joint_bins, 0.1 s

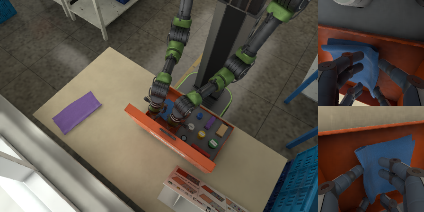R joints -20 22 71 -6 -69 -158, 576 -34 841, -28 5 -96, -96 0 28, 25, tips 0 -22 145, 12 21 146, -12 20 146. L joints -15 19 75 2 -68 -161, 576 55 842, -28 -18 -95, 96 0 -28, 24, tips 0 21 145, 12 -20 147, -12 -20 147. Torso joints 690. Base. Camera 1013 279 1964, -37 -27 -89, -61 79 1

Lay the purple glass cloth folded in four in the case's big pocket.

126 123 141 124 127 129 56 128 127 128 128 128 128 128 129 128 127 123 140 126 127 129 56 128 129 128 128 127 128 128 127 128 128 128 128 128
